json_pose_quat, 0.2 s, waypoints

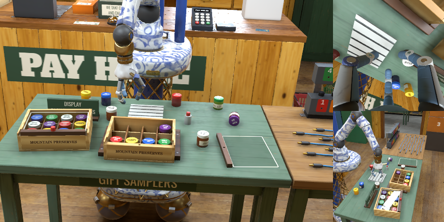R 462 -46 97, -4 8 -100, 2 -100 -8, 52, tips 0 -34 147, 29 17 147, -29 17 146. Base. Camera 1962 109 760, -90 0 -43, -2 100 4
{"arm": {"position": [0.462, -0.046, 0.097], "rotation": [0.040, -0.999, -0.008, 0.021], "gripper": 0.052, "thumb": [0.000, -0.034, 0.147], "index": [0.029, 0.017, 0.147], "middle": [-0.029, 0.017, 0.146]}, "base": [0.000, 0.000, 0.000]}

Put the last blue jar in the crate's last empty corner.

{"arm": {"position": [0.412, -0.088, 0.097], "rotation": [0.025, -0.993, 0.114, 0.016], "gripper": 0.051, "thumb": [0.000, -0.033, 0.147], "index": [0.029, 0.017, 0.146], "middle": [-0.029, 0.016, 0.146]}}
